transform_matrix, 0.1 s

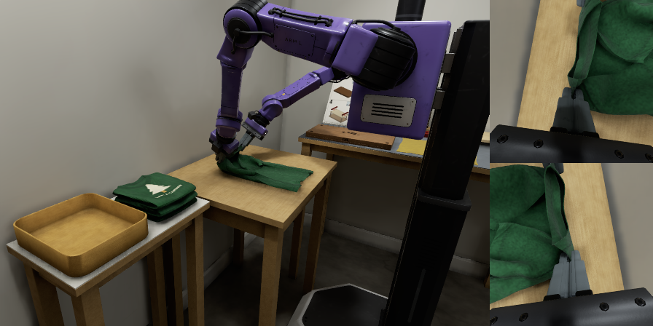R 582 -106 787, 43 41 -80, 88 0 47, 4. L 582 42 783, 43 -41 -81, -88 0 -47, 4. Base. Camera -11 920 1149, 46 -82 -34, -87 -50 4
right matrix: -0.196 0.880 0.432 0.582 0.913 0.003 0.408 -0.106 0.358 0.474 -0.804 0.787; gripper: 0.004
left matrix: -0.194 -0.882 0.429 0.582 -0.913 0.002 -0.408 0.042 0.359 -0.471 -0.806 0.783; gripper: 0.004
base: 0.000 0.000 0.000

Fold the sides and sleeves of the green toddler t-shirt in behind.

right matrix: -0.142 0.940 0.311 0.594 0.912 0.003 0.409 -0.106 0.384 0.341 -0.858 0.779; gripper: 0.005
left matrix: -0.140 -0.941 0.308 0.594 -0.913 0.003 -0.407 0.041 0.382 -0.338 -0.860 0.775; gripper: 0.005
